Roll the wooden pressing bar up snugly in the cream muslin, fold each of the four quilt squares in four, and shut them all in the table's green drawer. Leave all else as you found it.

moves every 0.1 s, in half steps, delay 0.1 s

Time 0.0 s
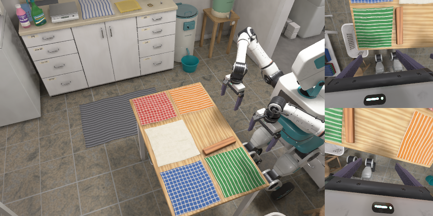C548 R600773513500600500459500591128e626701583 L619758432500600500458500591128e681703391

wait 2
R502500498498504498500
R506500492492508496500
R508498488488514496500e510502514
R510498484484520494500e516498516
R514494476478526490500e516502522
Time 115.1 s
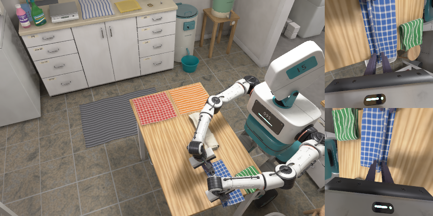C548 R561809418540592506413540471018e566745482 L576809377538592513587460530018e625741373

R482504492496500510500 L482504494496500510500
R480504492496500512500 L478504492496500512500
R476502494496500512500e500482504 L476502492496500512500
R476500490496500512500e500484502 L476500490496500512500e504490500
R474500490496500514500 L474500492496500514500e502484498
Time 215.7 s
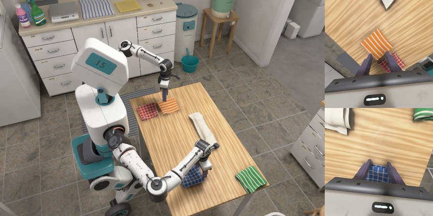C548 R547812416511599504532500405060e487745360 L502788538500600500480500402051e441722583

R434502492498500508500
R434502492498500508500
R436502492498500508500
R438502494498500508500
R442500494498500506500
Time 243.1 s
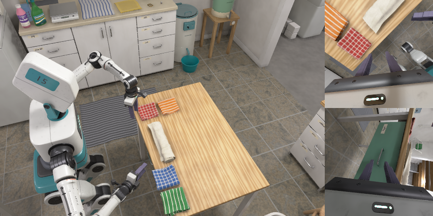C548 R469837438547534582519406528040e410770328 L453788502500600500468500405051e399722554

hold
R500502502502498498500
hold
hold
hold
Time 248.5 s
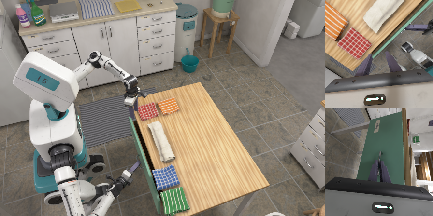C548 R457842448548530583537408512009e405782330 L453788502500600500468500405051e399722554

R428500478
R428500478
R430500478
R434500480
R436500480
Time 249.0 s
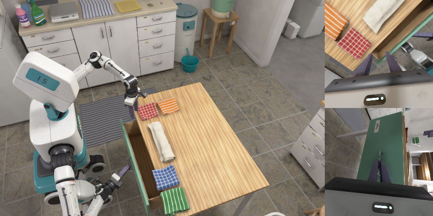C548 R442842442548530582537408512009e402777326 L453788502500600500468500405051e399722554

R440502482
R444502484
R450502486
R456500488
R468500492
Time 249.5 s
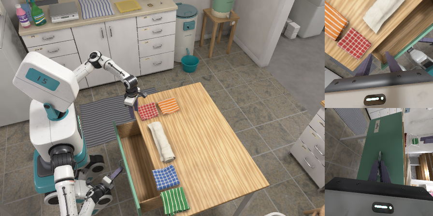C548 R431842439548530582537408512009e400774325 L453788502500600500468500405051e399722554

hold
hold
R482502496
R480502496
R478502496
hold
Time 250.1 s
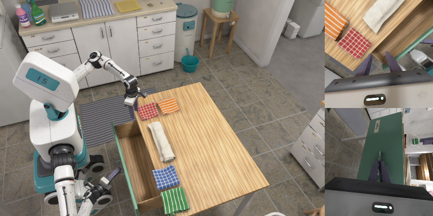C548 R430842438548530582537408512009e400774325 L453788502500600500468500405051e399722554

R480502496
hold
hold
hold
R472502492
R458502488
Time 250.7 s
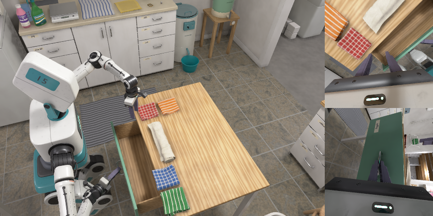C548 R429842438548530583537408512009e400773325 L453788502500600500468500405051e399722554

R448502486
R446502484
R446502484
R446502484
R450502486
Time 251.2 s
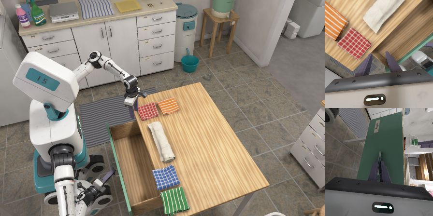C548 R420842435548530583537408512009e398772324 L453788502500600500468500405051e399722554

R456500488
R462500490
R464500490
R464502490
R466502492
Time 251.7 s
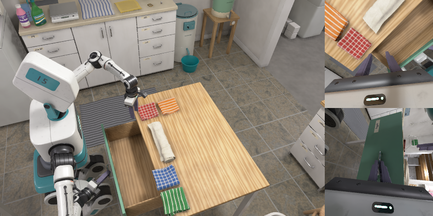C548 R413842432548530582537408512009e397772323 L453788502500600500468500405051e399722554

R468502492
R468502492
R470502492
R470502492
hold
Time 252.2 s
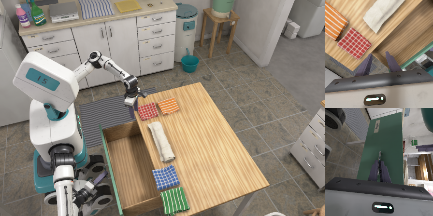C548 R410842431548530582536408512009e396772323 L453788502500600500468500405051e399722554

hold
hold
R484506496498496504510
R490506498498496504521
R494506500
R498506502
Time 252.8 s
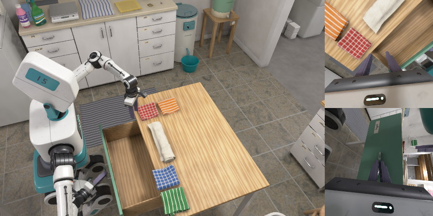C548 R410842431548530583536408512009e396771323 L453788502500600500468500405051e399722554

hold
hold
hold
hold
hold
R496498490
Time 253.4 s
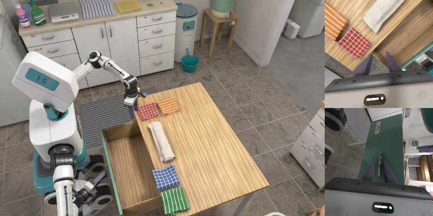C548 R409843432546531583538408513030e396771323 L453788502500600500468500405051e399722554

R490498482
R488498476
R488498476502500498500
R488498478
R488498482
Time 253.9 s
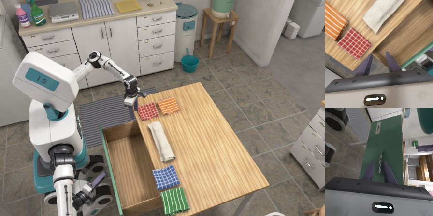C548 R407842426547530583537408513030e397768322 L453788502500600500468500405051e399722554

R494498490500498500500
hold
hold
hold
R500496500 L500496500
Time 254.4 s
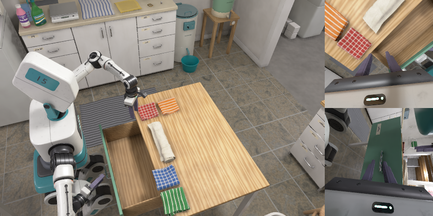C548 R406842425546530584537408513030e398766322 L453788502500600500468500405051e399722554

R500486500e502488500 L500486500e500486500
R500472500e502474502 L500472500e500472500
R500460500e502462500 L500458500e500460500
R500450500e504452500 L500450500e500456498
R500450500e502452500 L500450500e500456498
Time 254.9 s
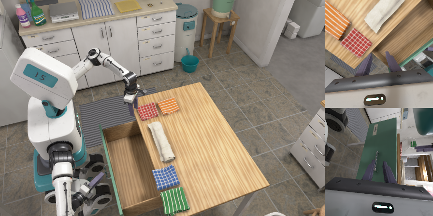C548 R406833425546530584537408513030e399758322 L453779502500600500468500405051e399714554

R500456500e500458500 L500456500e500458500
R498462500e500462500 L500462500e500460500
R500462500e500464500 L500462500e500462500
R500466500e498466500 L500466500e500464500
R500466500e498466500 L500466500e500464500
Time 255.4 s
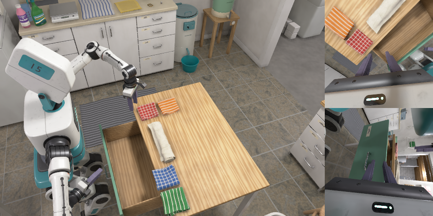C548 R406822425546530584537408513030e399747322 L453768502500600500468500405051e398703554

R500464500e500464500 L500464500e500464500
R500464500e500464500 L500464500e500464500
R500464500e500464500 L500464500e500464500
R500470500e498470502 L500470500e502466502
R500482500e496480502 L500482500e502474502
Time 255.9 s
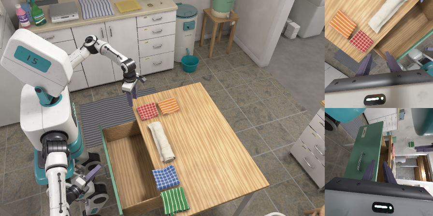C548 R406812425546530584537408513030e398738322 L453758502500600500468500405051e399694554

L500496500
hold
hold
hold
hold
R522472500506500486509
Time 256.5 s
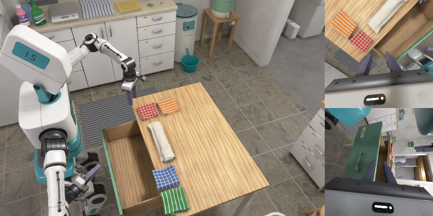C548 R406812425546530584537408513030e398737322 L453758502500600500468500405051e399692554

R544446504510498474514
R558448516506500480500
R564464528502506492507
R572474542498512500500
R576480550494518502503
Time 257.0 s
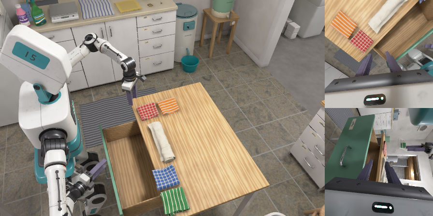C548 R419802429551520584525404508047e401734323 L453758502500600500468500405051e399692554

R580482554492520502500
R580486554492522504500
R580488550492522506500
R580490546490520508505
R580492542488520512500
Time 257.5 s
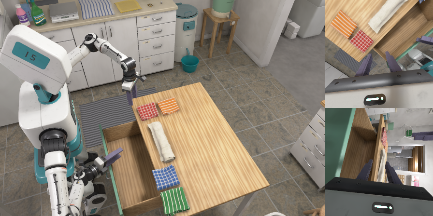C548 R441797443565528571530405510055e400750327 L453758502500600500468500405051e399692554

R578494540486520518500e540570552
R578496540482520522500e560568566
R578498540480520524505e574564584
R574500536480518526500
R568500532480516528500
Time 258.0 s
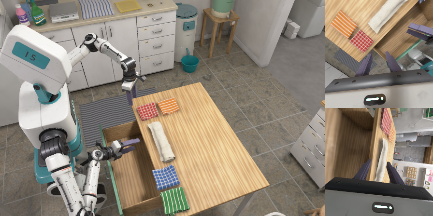C548 R463795454570549552549414516060e416768347 L453758502500600500468500405051e399692554

R560500526480512528500
R554500520482510526504
R550500516482508526500
R546500514482508528500
R544500512484506528500
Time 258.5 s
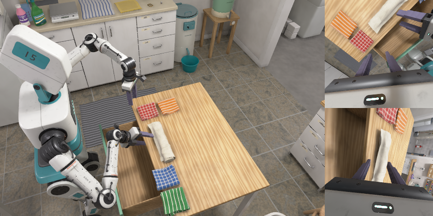C548 R479795461559573535570433524064e434768368 L453758502500600500468500405051e399692554

R540502512484506528504
R536500510484504528500
R534500510484504528500
R532500510484504528500
R528500508484502528504
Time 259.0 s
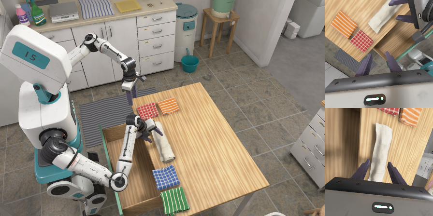C548 R489795464537591519586458529068e445761385 L453758502500600500468500405051e399692554

R526502508484502530500
R524508506484502532500
R520518506484502532500
R518530504484502530500
R512536502488500522500
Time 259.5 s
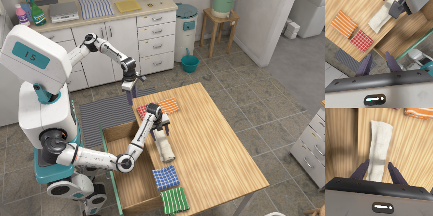C548 R495798466508600505594491532072e451751404 L453758502500600500468500405051e399692554

R506538500494500512500
R502540500
R502540498
R500536498
R502528500
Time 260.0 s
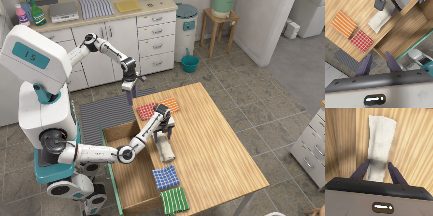C548 R496808466500600500595500532072e450752408 L453758502500600500468500405051e399692554

R502518500
hold
hold
hold
R500500500500500500492
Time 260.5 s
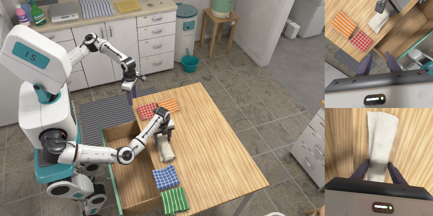C548 R496811466500600500595500532072e449753408 L453758502500600500468500405051e399692554

hold
R498500500
hold
R500500500500500500487
hold
R500498500
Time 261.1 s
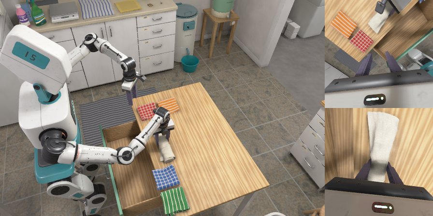C548 R496812466500600500595500532051e449753408 L453758502500600500468500405051e399692554

hold
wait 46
R500500500500500500490
R500500500500500500490
R498500500500500500490
hold
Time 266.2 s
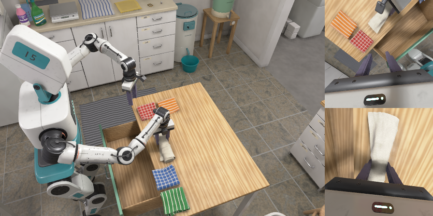C548 R496811466500600500595500532046e449753408 L453758502500600500468500405051e399692554

hold
hold
R500500500500500500490
R500500500500500500490
R500500498500500500490
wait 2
R492484496
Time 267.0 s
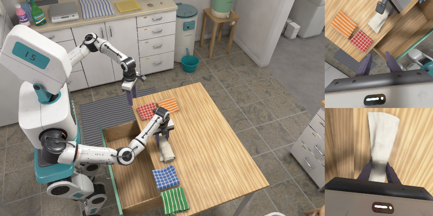C548 R496811466500600500595500532046e449753407 L453758502500600500468500405051e399692554

R484468492
R476464488
R466472486
R446482478e496516460
R428490472e498510442
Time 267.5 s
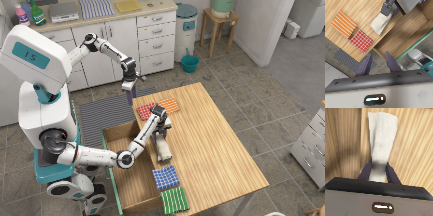C548 R489805463501600501595499532046e449755400 L453758502500600500468500405051e399692554

R414492466e502496428
R406494464e504482428
R406496464e504472430
R412500462e502468434
R424510460498500504500e496482446
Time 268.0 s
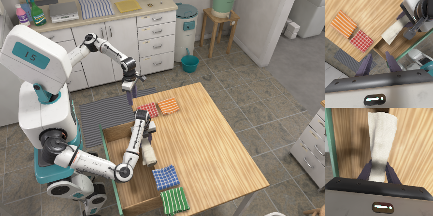C548 R466803454502600501595498532046e449751380 L453758502500600500468500405051e399692554

R438520458
R446540450498500506500
R454556444498500506500
R460566444498500506500
R466570448498500506500
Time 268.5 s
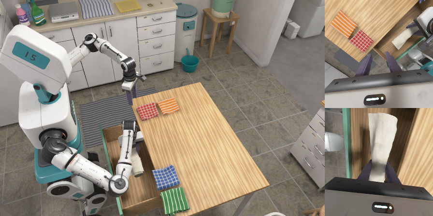C548 R451813440498600499595502532046e442754365 L453758502500600500468500405051e399692554

R472572458498500508500
R474572466498500508500
R478576472498500506500
R480582476496500508500
R482582480496500508500
